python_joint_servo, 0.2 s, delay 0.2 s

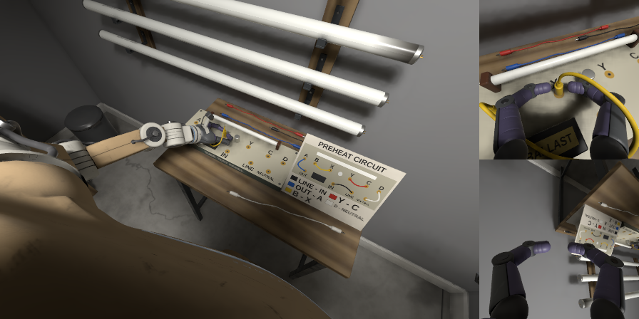R joints 85 94 -103 139 -36 -22 5, 344 -348 989, 58 27 -77, -42 91 0, 25, tips 0 -21 130, 0 20 130. L joints 11 41 -27 76 -16 -5 131, 513 350 811, 79 -30 -54, -34 -94 1, 23, tips 0 20 130, 0 -20 131. Torso joints 563. Base. Head 31 56. Camera 77 36 1421, 48 28 -83, 51 -86 0
right.servo_j([1.479, 1.646, -1.793, 2.430, -0.627, -0.389, 0.089])
right.gripper.move(0.025)
right.move_thumb(0.000, -0.021, 0.130)
right.move_index(0.000, 0.020, 0.130)
left.servo_j([0.187, 0.710, -0.477, 1.321, -0.279, -0.079, 2.279])
left.gripper.move(0.023)
left.move_thumb(0.000, 0.020, 0.130)
left.move_index(0.000, -0.020, 0.131)
torso.move(0.563)
base.move(0.000, 0.000, 0.000)
head.move(0.534, 0.978)

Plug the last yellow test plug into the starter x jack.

right.servo_j([1.479, 1.646, -1.793, 2.430, -0.628, -0.389, 0.089])
right.move_thumb(0.000, -0.021, 0.131)
right.move_index(0.000, 0.021, 0.131)
left.servo_j([0.256, 0.751, -0.520, 1.368, -0.379, -0.218, 2.361])
left.gripper.move(0.022)
left.move_index(0.000, -0.019, 0.131)
